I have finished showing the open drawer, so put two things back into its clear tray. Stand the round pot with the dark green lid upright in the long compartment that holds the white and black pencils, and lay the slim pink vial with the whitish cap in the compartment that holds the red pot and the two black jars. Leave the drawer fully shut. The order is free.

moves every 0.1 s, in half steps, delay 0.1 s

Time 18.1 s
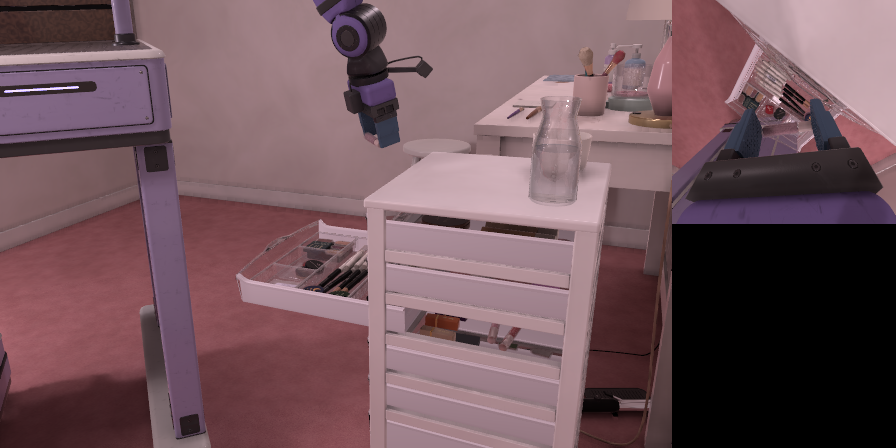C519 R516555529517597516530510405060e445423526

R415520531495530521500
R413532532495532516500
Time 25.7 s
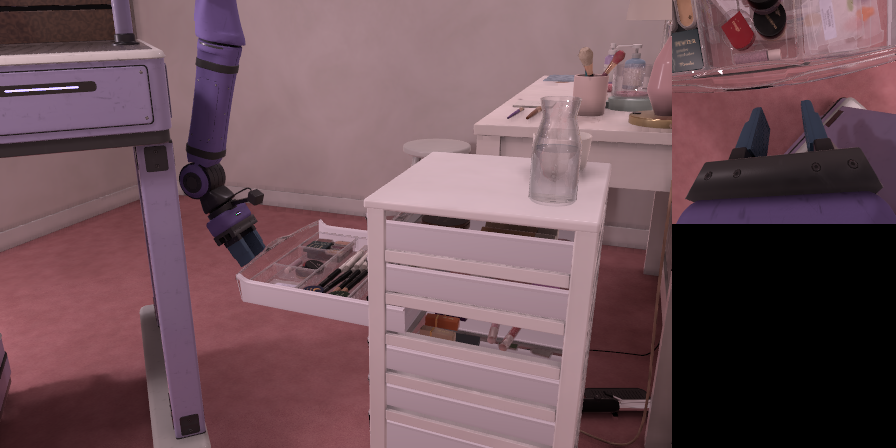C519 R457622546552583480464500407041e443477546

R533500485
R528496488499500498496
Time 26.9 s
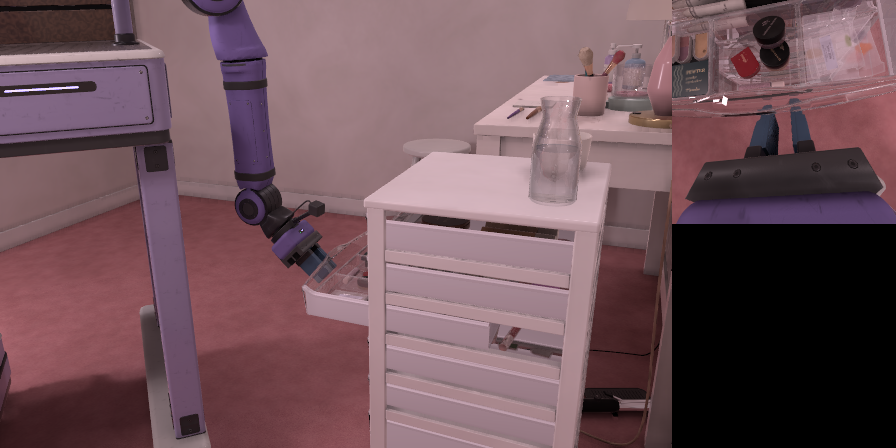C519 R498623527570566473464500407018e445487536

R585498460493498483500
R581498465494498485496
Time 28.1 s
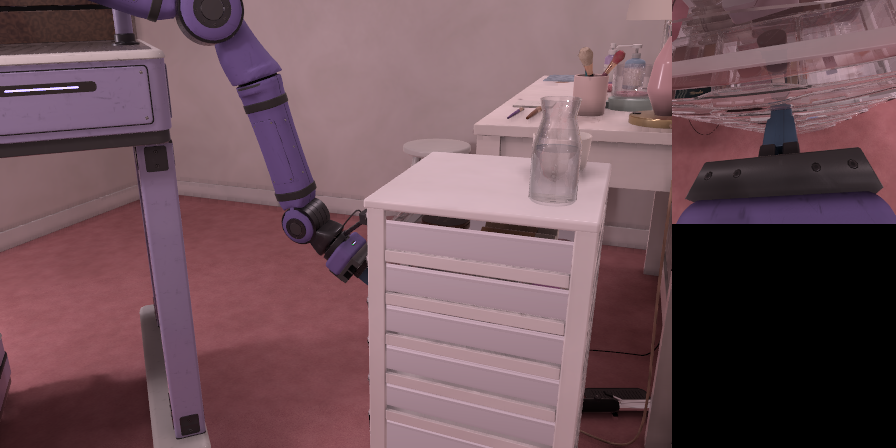C519 R521623516576558471464500407000e445497527

R509498495
R511498494
hold
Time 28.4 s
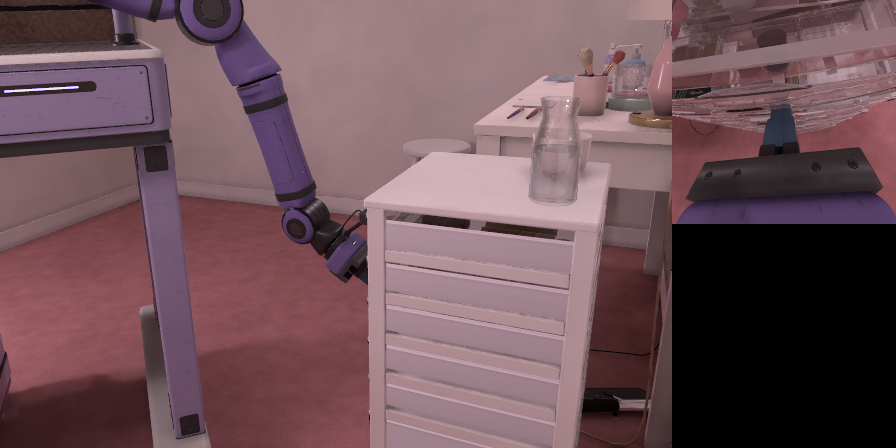C519 R521623516576558471464500407000e445497527

hold
R491496505499500498508
R469494514499500498540
R441484529500500500540
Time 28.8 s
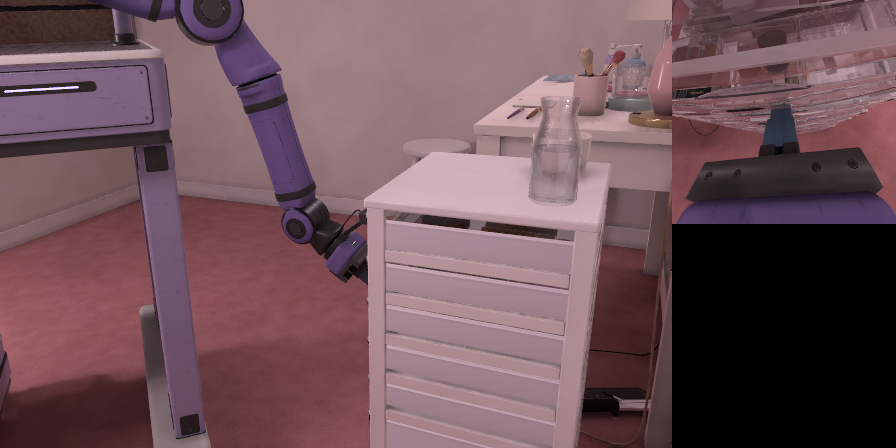C519 R520622516577557470464500407012e445496529

R424468535500500500540
R422456536498500501540
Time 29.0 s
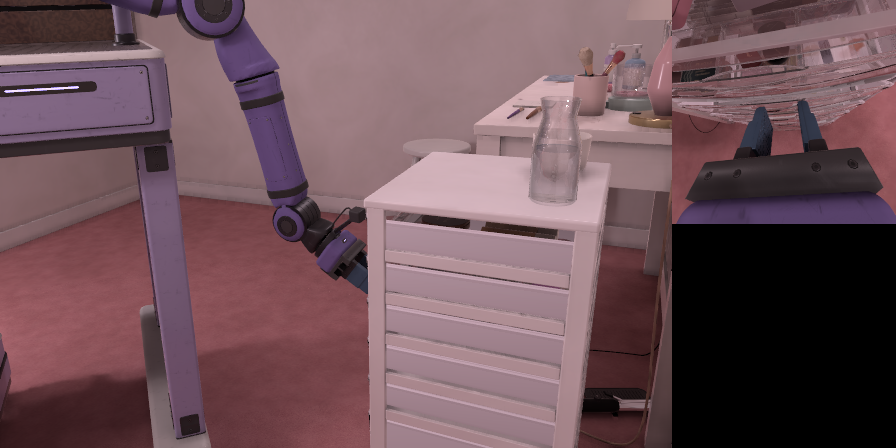C519 R513620520577557471464500407052e446490533

R429452532498500501532
R446458526500500500500
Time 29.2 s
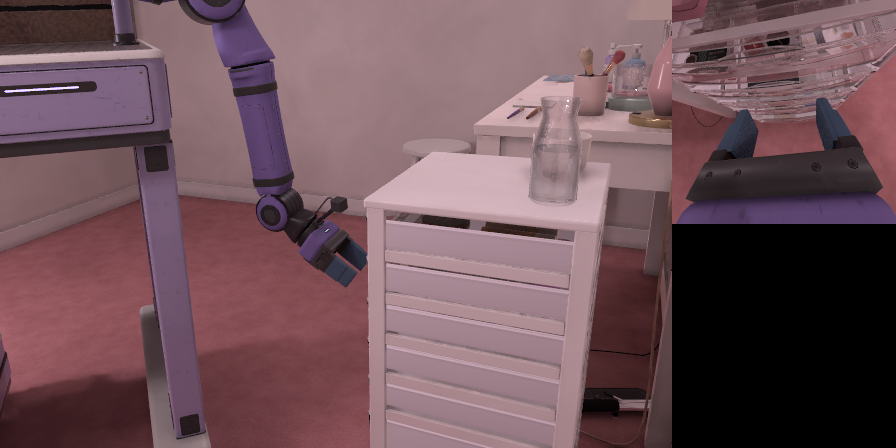C519 R505615524577557470464500407092e446483537

R462470518
R480482508
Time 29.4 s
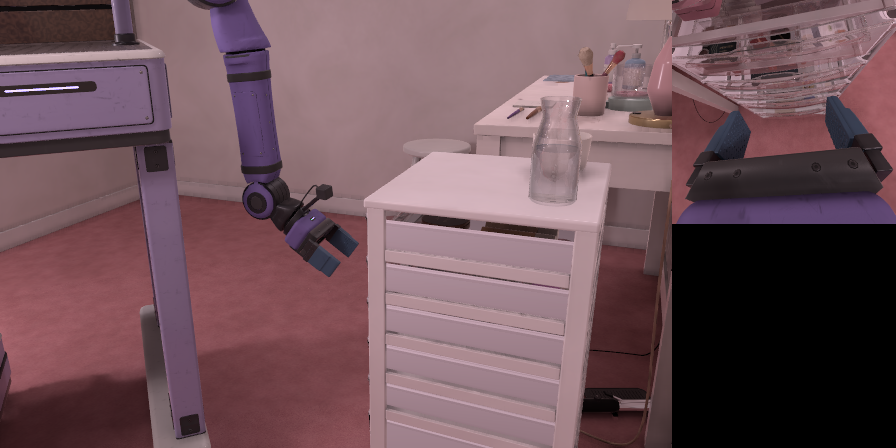C519 R500611526577557471464500407094e446479539

R492494502
hold
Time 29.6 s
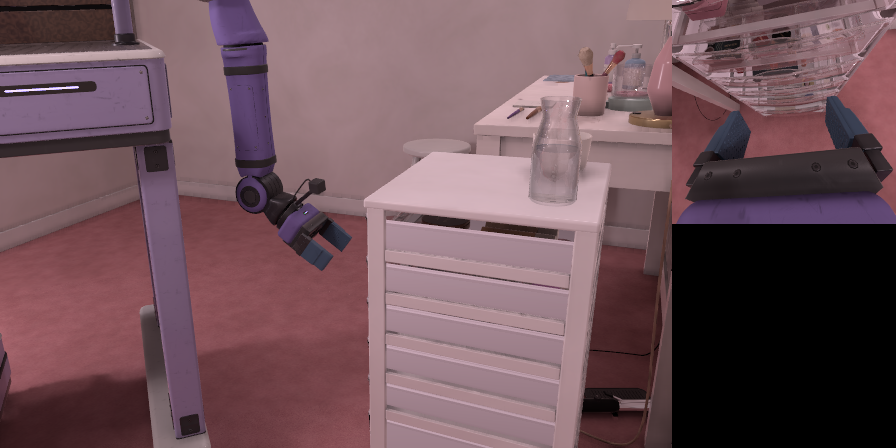C519 R498610527577557471464500407094e446479540

hold
hold
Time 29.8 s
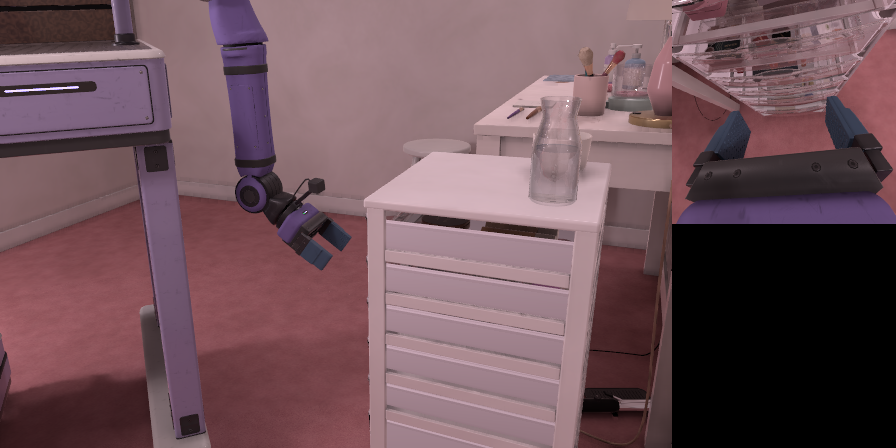C519 R498610527577557471464500407094e446479540

hold
hold
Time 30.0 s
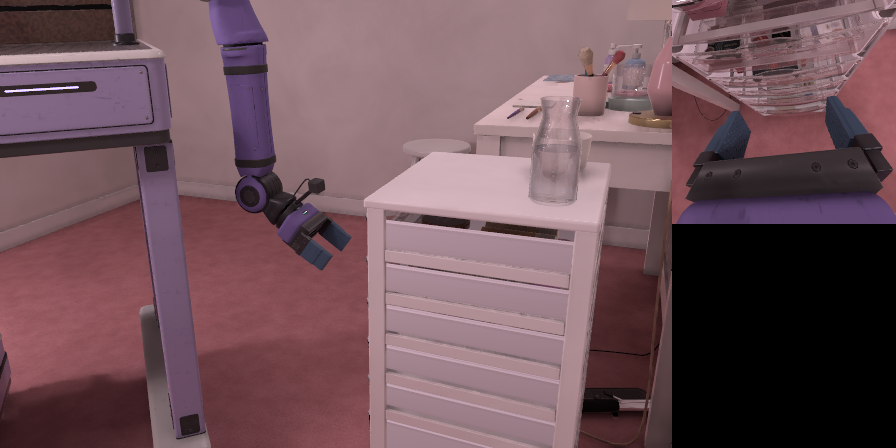C519 R498610527577557471464500407094e446479540

hold
hold
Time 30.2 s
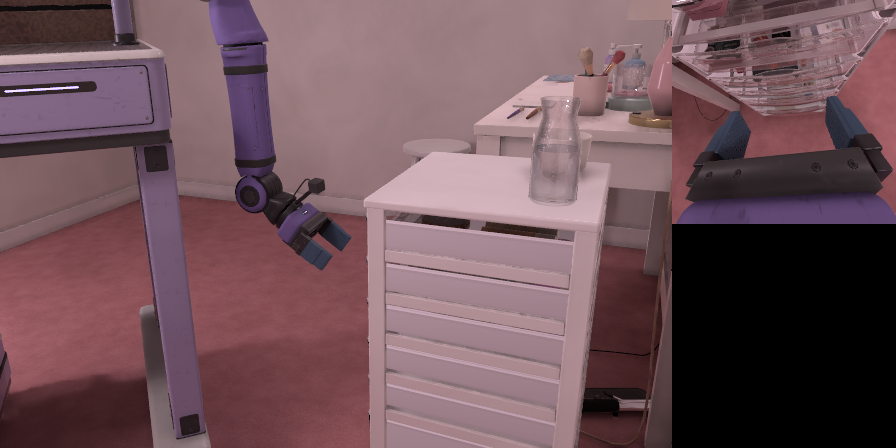C519 R498610527577557471464500407094e446479540

hold
hold
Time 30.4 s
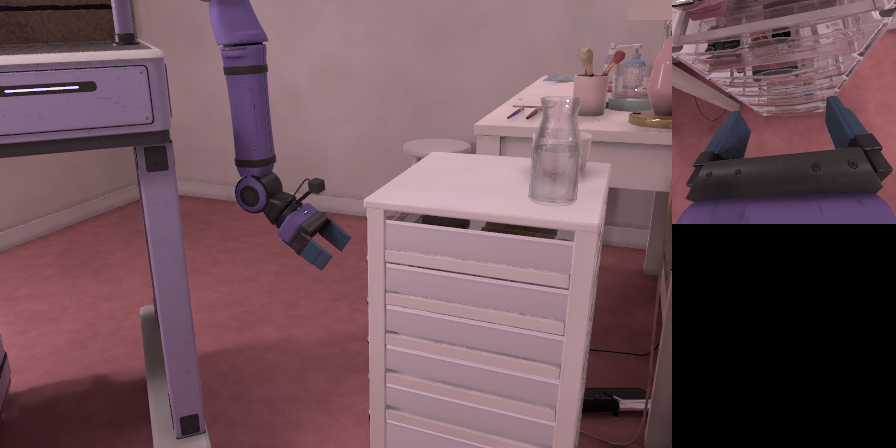C519 R498610527577557471464500407094e446479540

done
